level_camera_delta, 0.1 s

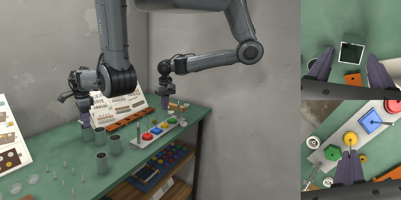R 74 395 944, 0 100 0, -94 0 -35, 3. L -306 419 829, 0 100 0, -48 0 87, 62. Base. Camera 521, 0 35 94, 100 0 0

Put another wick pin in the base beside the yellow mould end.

R500501500499500500513 L500500500500500500500
